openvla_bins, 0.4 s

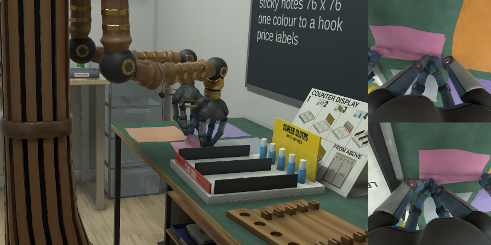R 80 73 1866, -10 92 38, 42 -30 85, 0, tips 0 -11 180, 9 -2 183, 0 9 183, -11 2 181. L 16 29 2039, 2 100 6, -91 -1 41, 1, tips 0 11 179, 11 3 184, -2 -10 184, -12 -2 180. Base. Camera 548, 4 -97 -23

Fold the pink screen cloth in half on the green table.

141 145 137 128 128 128 0 128 128 128 128 128 128 128 128 128 128 128 128 141 145 137 128 128 128 0 128 128 128 128 128 128 128 128 128 128 128 128 128 128 128
